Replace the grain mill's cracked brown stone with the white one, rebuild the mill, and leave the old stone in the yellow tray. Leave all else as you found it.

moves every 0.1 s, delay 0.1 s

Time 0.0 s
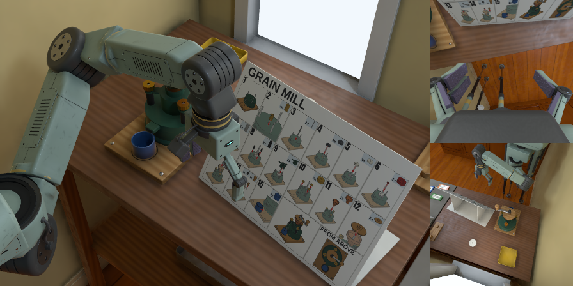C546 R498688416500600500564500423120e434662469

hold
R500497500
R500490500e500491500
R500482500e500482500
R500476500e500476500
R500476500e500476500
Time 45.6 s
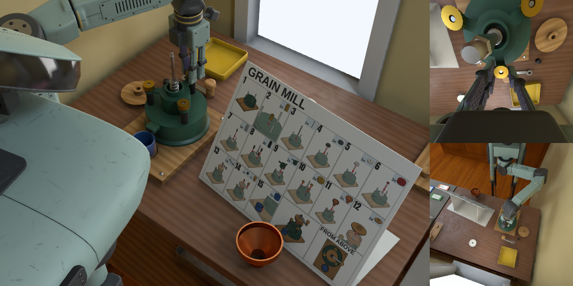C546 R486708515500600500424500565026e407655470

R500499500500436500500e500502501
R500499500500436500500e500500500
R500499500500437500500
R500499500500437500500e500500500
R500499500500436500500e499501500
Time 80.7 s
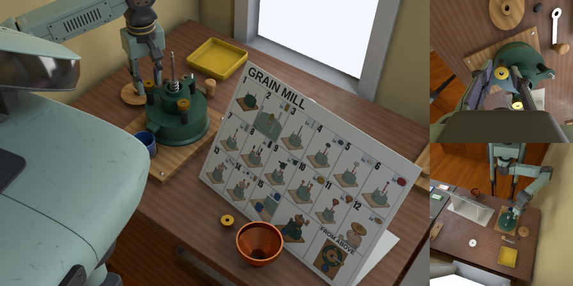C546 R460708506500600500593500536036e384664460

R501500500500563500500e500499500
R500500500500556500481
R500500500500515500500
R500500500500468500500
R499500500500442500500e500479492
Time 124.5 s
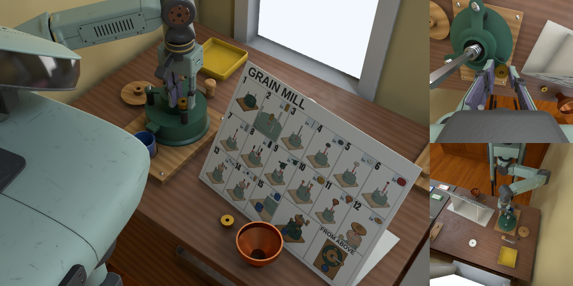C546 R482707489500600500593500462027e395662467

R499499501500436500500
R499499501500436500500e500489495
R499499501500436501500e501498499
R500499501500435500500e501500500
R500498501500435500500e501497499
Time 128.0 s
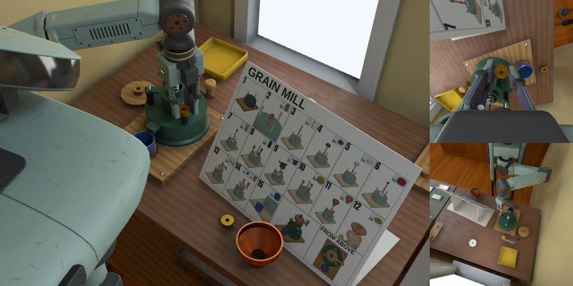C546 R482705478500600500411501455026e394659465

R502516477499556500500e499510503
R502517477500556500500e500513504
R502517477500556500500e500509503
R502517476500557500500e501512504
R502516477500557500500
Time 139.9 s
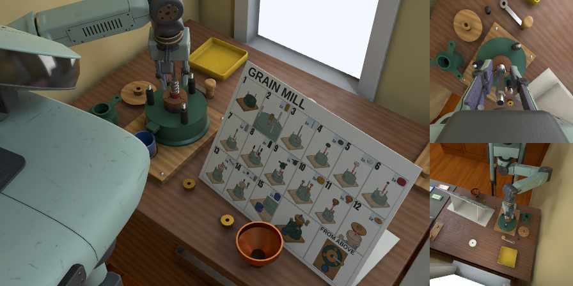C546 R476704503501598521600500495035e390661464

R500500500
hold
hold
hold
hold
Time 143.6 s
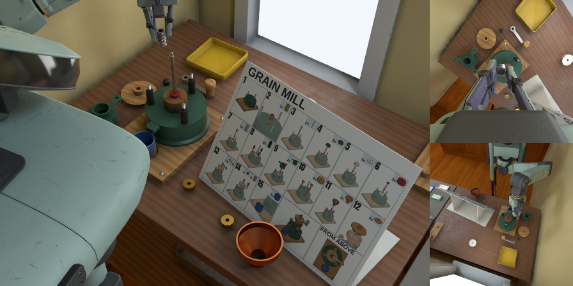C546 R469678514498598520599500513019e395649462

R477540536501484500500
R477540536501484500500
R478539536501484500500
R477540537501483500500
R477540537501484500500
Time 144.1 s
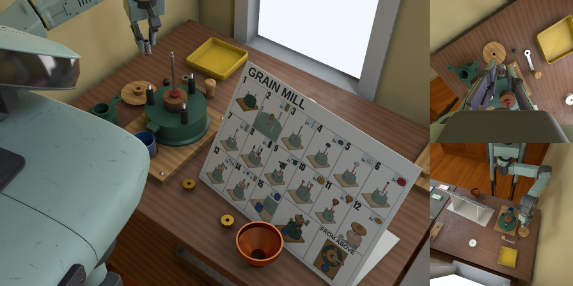C546 R457699533492598518591500541019e394658465

R477540537501484500500
R478541536501484501500
R480541533501485501500
R483542529501487500500
R490535517501492500500
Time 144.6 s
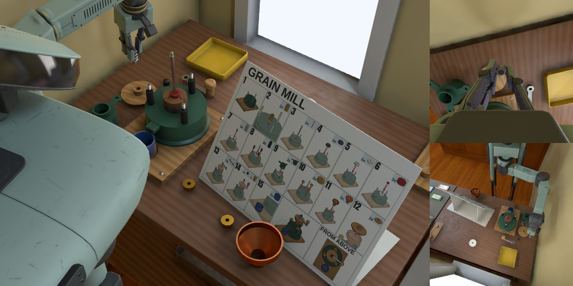C546 R446720551486598515576501565019e398668471

R495528508
R499517502
R500512500
R501506500
R500503500500500500515
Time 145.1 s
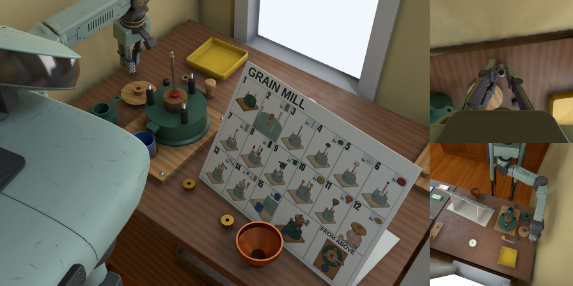C546 R443733556485598515571500570019e399675473

hold
hold
hold
hold
hold
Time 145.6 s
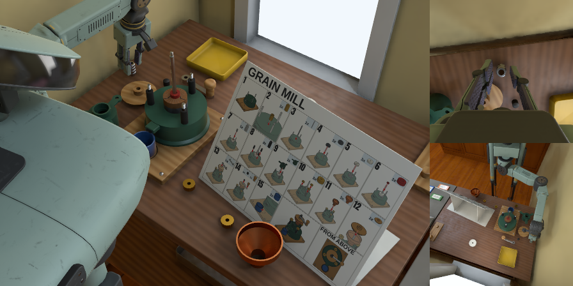C546 R443734556485598515571500570034e399675473

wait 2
R500493500
R501485500500500500536
R502472499
R506463496500502500500
R517459489500507500500
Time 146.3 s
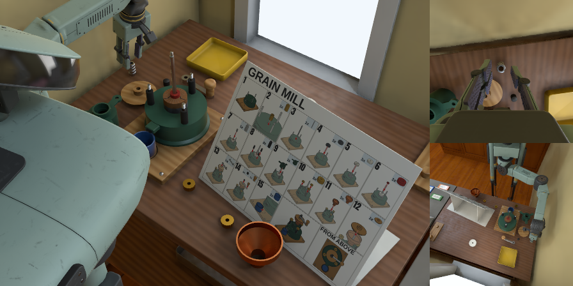C546 R443726555485598515572500570041e400672473

R530460482500512500500
R541469475500516500500
R545480472500518500500
R548486470500520500500
R549486469500520501500
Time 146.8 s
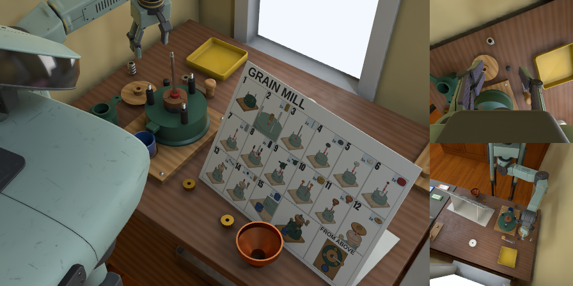C546 R461710544489598519587500550070e402663471

R550486469500520501500
R550486469500520500500
R549487470500519499500
R549486470500519500500e520497506
R550486469500520500500
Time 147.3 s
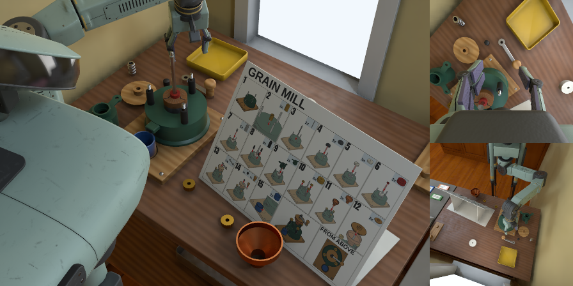C546 R486703529496597523598500517070e409659473

R550486469500521500500
R549486470500520499500
R549486469500520499500
R549486469500519500500
R550485469500520500500
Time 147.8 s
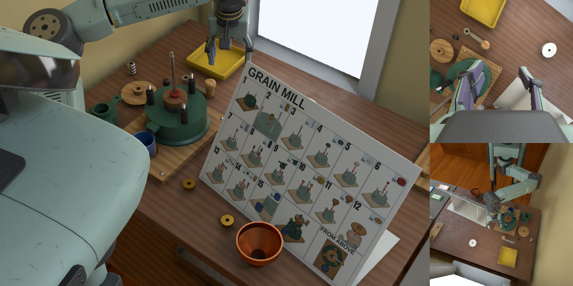C546 R511696513504597523598500482070e422656476

R550485469500520499500
R548487469501520499500
R548487469501519499500
R550486469501520499500
R550486470500520499500
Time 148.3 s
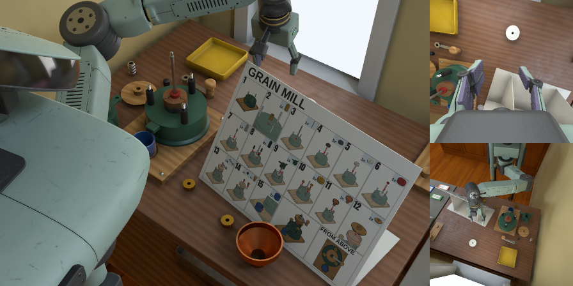C546 R537688497512597521586500449070e440653477

R549486469500520499500
R550486468500520499500
R548487469501519499500
R543491473501517499500
R535498478501514499500
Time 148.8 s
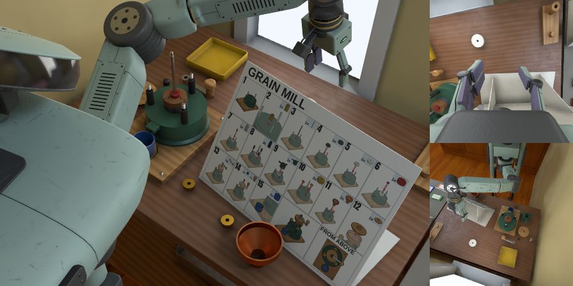C546 R562681481519597516563500423070e462651473

R522508486500509499500
R512514493500505499500
R503511498
hold
R500500500500500500500
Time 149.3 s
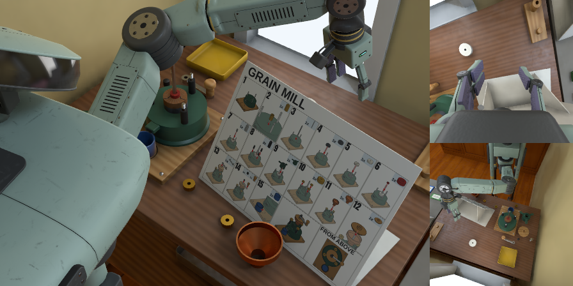C546 R570685476522597514554500416070e470653471

R500500501
hold
hold
hold
B502502500
B509508500
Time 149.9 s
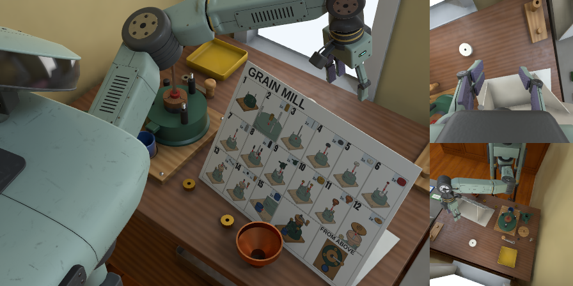C546 R570685476522597514554500416070e470653472

B520517500
B531527500
B538534500
B541537500
B543538499
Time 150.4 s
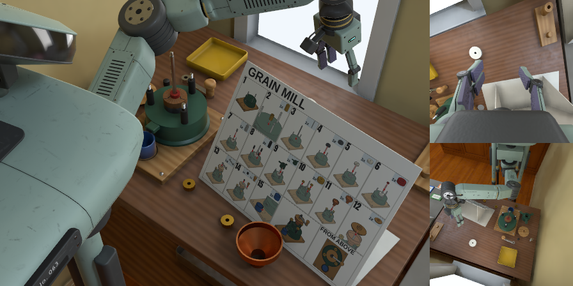C546 R566685490522597514554500416070e466653486

B541536499
B537533500
B530526500
B521518500
B510508500
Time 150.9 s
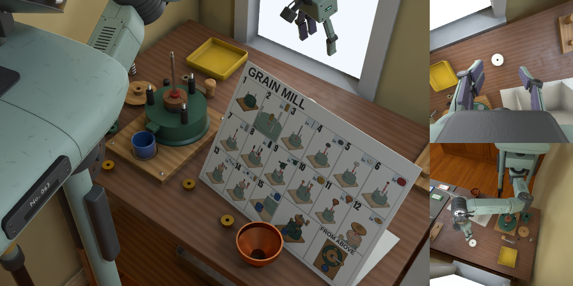C546 R559685516522597514554500416070e459653511

hold
hold
hold
hold
hold
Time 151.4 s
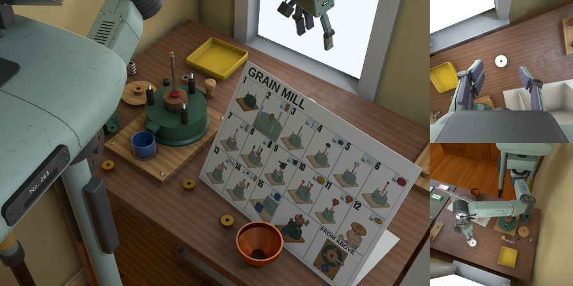C546 R558685519522597514554500416070e459653514

hold
R500508500
R501517500
R501532501
R501544501
R500553501
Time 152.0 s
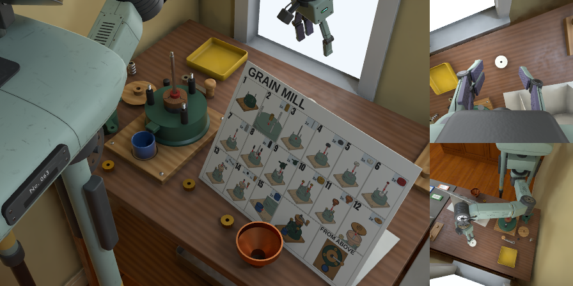C546 R559691519522597514554500416070e458656516

R500555500
R500554500
R500548500
R499538500
R499524500
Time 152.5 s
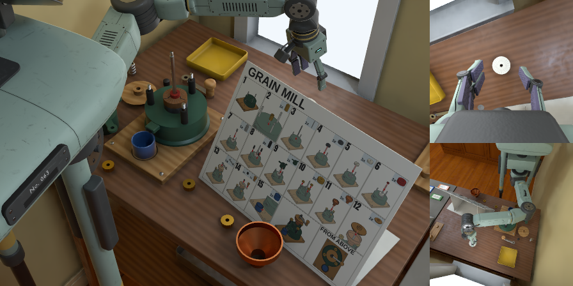C546 R559718519522597514554500416070e456668520

R500511500
R500505500
hold
hold
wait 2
R500508500
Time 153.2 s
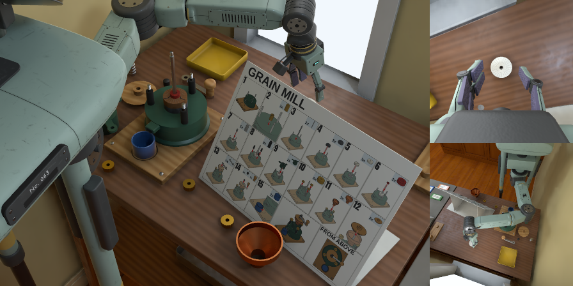C546 R559725519522597514554500416070e456672521

R499517500500499500500
R499526500
R500529500
R500525500
R500516499
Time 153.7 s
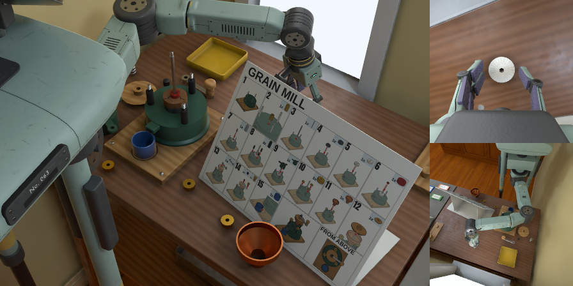C546 R558735519522597514554500416070e455676522

R499508499
R500503500
hold
R500500500500500500478
hold
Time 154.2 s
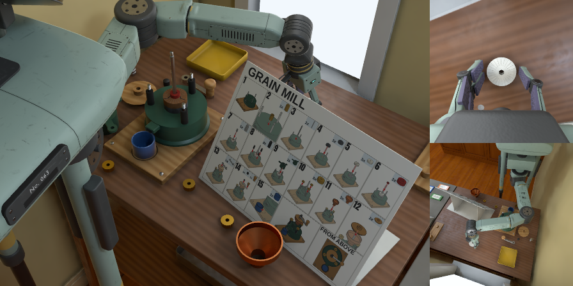C546 R558739519522597514554500416070e455678522

hold
hold
hold
hold
hold
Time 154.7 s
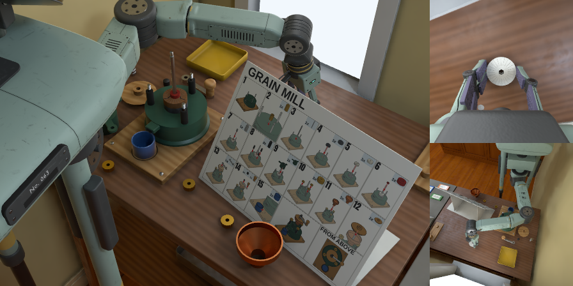C546 R558739519522597514554500416057e455678522

hold
hold
hold
R500493500
R500486501
R497475503500499500500
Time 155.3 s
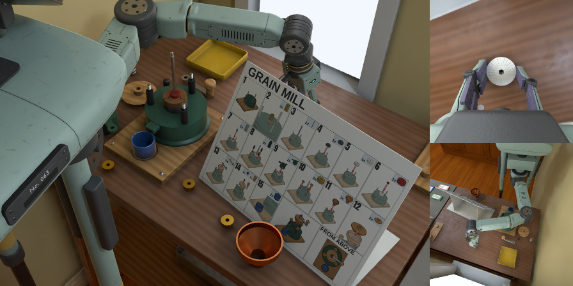C546 R558738519522597514554500416057e455677522

R492468506500497500500
R481464515500492500500
R470465524500488500500
R463466530500485500500
R461469530500485500500e469487503
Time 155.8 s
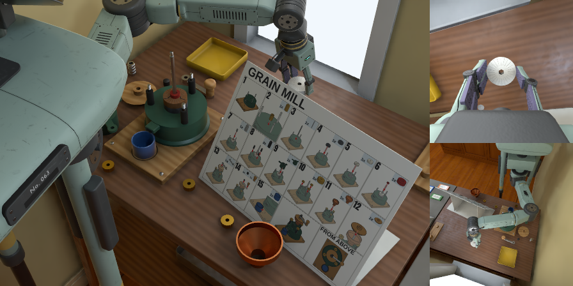C546 R551722525521596516563500422057e449669523

R461468530500485501500e470487501
R461469530500485501500e471485499
R462469530500485500500
R461469530500484500500
R462469530500484501500
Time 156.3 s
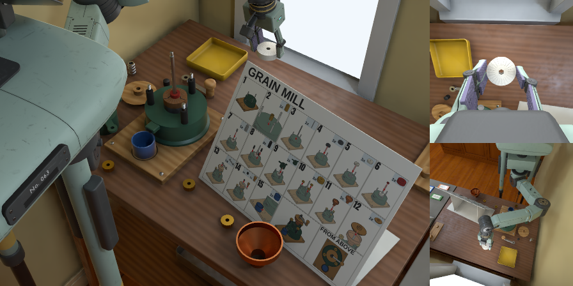C546 R532706540516596521581500441057e433662523

R461468531500484501500
R462469530500485500500
R464471529500486500500
R469479525500488501500
R475488519500490501500
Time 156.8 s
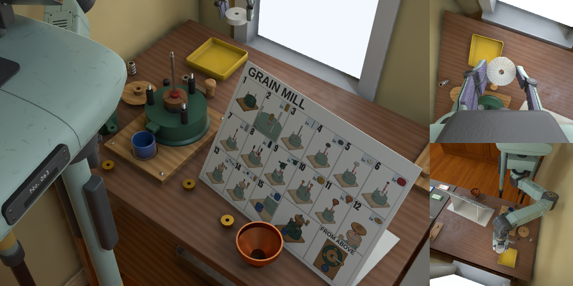C546 R512691555509597524594500465057e421654520

R485501512500493500500
R493510506
R497511502
hold
hold
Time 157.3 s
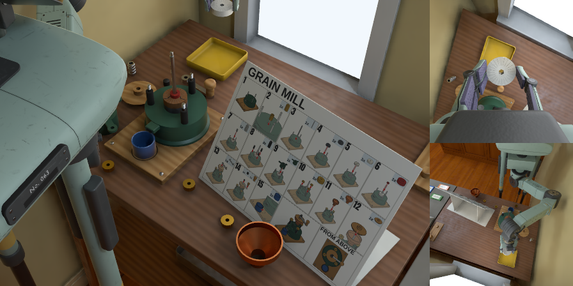C546 R505691561507597525597500475057e417654519

hold
B499499500
B494495500
B485487500
B474478500
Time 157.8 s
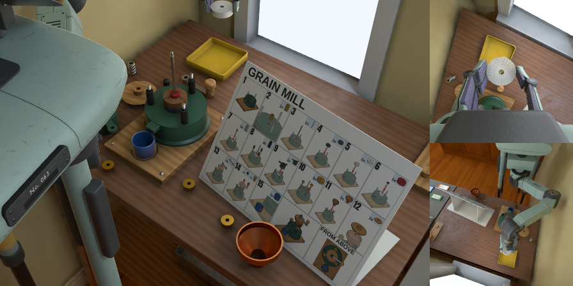C546 R505691560507597524597500475057e417654518

R501498498 B465470500
B459464499
R500499499501500500500 B457462499
B458463500
B462466500
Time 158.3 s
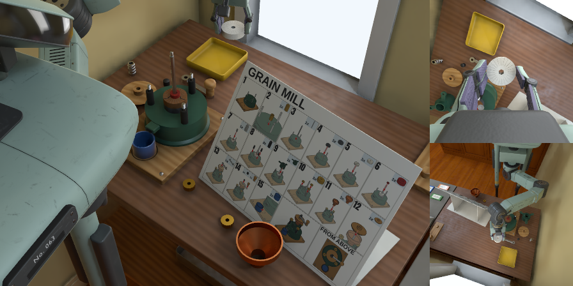C546 R512691534507597525597500474057e423654496

B467472500
B477480500
B488490500
hold
hold
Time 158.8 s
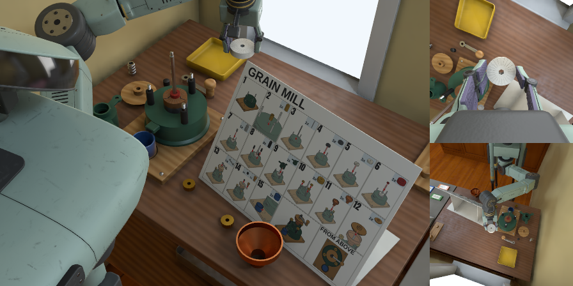C546 R516691518507596526597500474057e428654477

hold
hold
hold
hold
R499500501
R495503504500498500500
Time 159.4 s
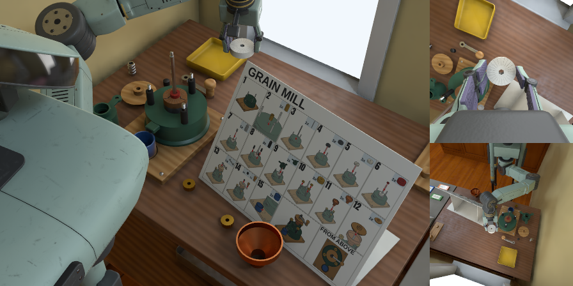C546 R516691519507597525597500474057e428654477

R488508509500495500500
R478515516500491500500
R470521523500488500500
R465525527500486500500
R462526529500485500500
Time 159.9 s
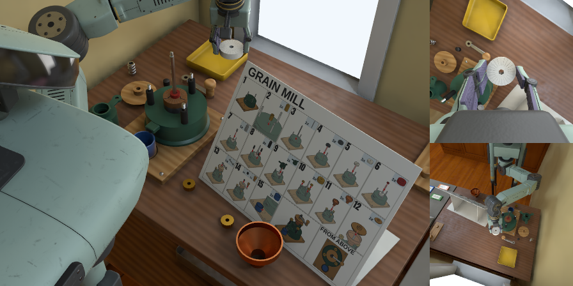C546 R508696525504597526599500485057e423656477

R461526529500485500500
R462526529500485500500
R462527529500485500500
R461527529500485500500
R462526529501485500500
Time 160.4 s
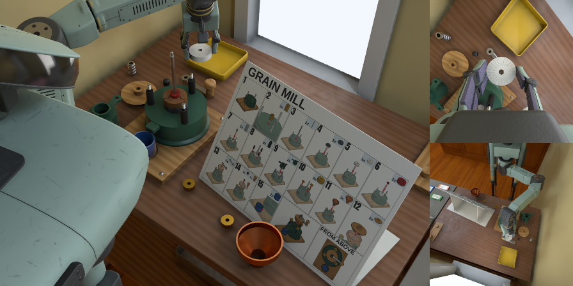C546 R489710540497597525599500512057e414663477

R462525529501485500500
R462527529500484501500
R464526528500485500500
R467530525501487500500
R474531519501490500500
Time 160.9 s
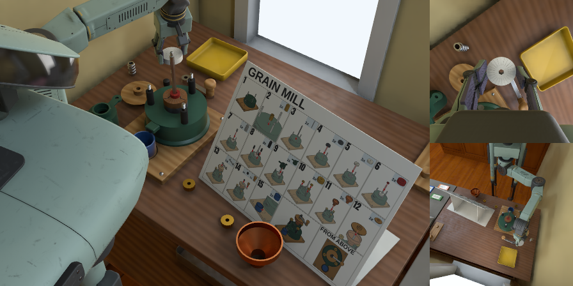C546 R469724555490597523593500538057e410670478

R485528511501494501500
R494522505
R500514501
R500510500
R500506499
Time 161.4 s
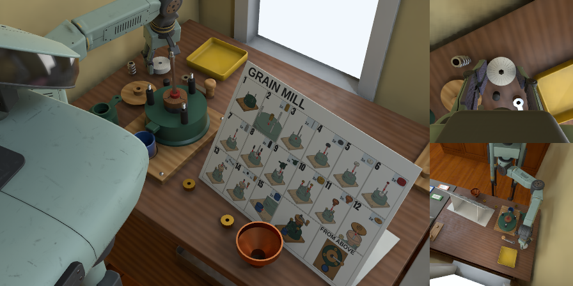C546 R462737560487596523588500547057e410676478

R500503499500500500514
hold
hold
hold
hold
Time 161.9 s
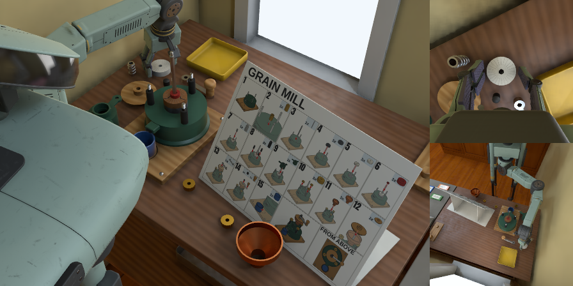C546 R462738560487596523588500547071e409677478

hold
R500494500
R500486500
R500473499
R500462498500501500500
R502452494501502500500
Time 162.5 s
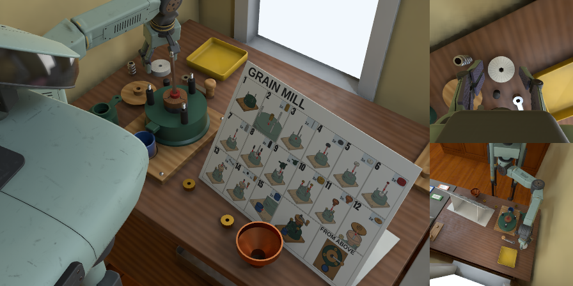C546 R462733560487596523588500547071e409674478

R503448488501504501500e495476492
R505448479502507501500e490476490
R507450471504509502500
R509457463505511502500
R510464457506513502500
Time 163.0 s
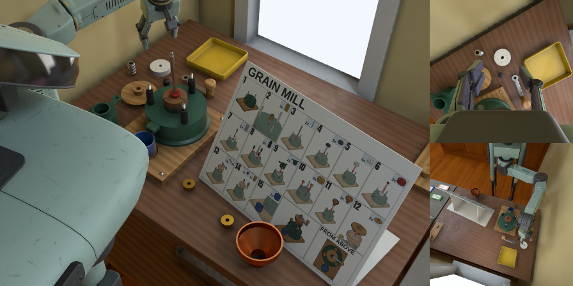C546 R464708552489595528592500538071e405661473

R511472452507516502500
R512478447507517502500
R513484445507517502500e475500484
R514489445507517501500e477511489
R514499446508517500500e477514489
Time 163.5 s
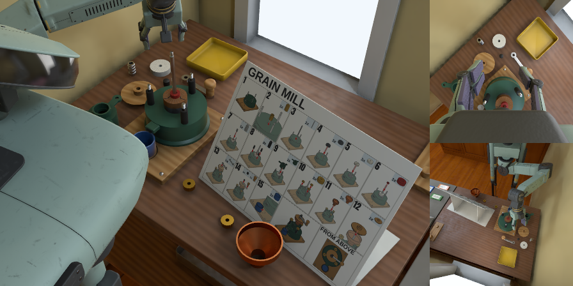C546 R470693527495590543599500512071e392653463

R513510449507517500500e479511488
R511527457506514500500e482516492
R507541470504510500500
R505545484
R502538493500502499500
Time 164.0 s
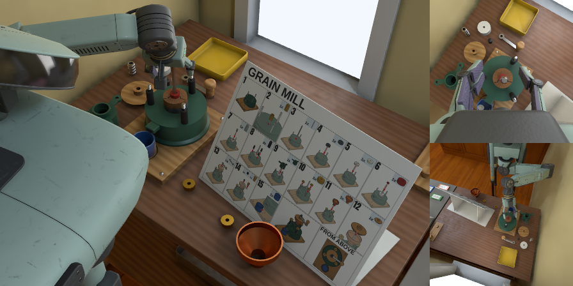C546 R475701504506584554599501487071e383661458

R501528498
R500519499
R500509499
hold
hold
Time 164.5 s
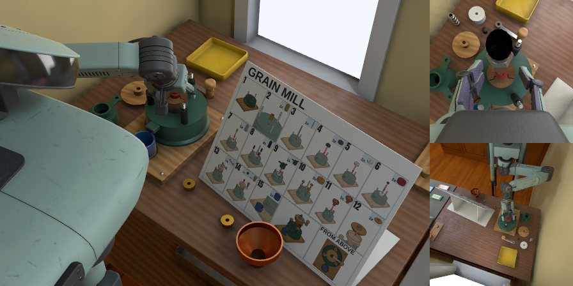C546 R476714502508584554599500485071e381666459

R500500500500500500477
hold
hold
hold
hold
